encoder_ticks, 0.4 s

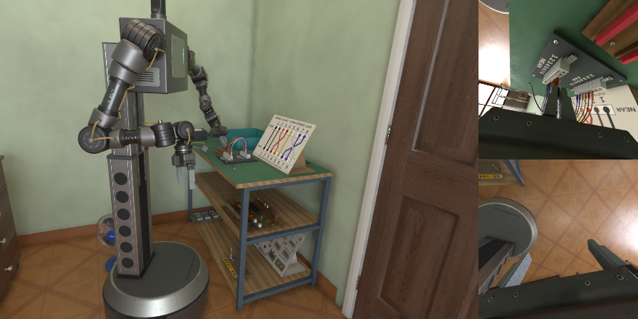R joints -29 9 -3 133 -35 -100 6, 224 -274 860, 11 -19 -98, 56 -80 22, 110. L joints 16 78 -87 111 13 -4 47, 319 383 865, 50 -47 -73, 68 73 0, 5. Torso joints 889. Base. Camera 459 -1265 1265, -3 96 -28, 100 5 5
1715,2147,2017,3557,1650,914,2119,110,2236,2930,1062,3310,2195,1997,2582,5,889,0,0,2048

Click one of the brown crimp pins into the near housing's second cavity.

1715,2147,2017,3558,1650,915,2120,110,2234,2927,1061,3304,2195,2001,2583,0,889,0,0,2048
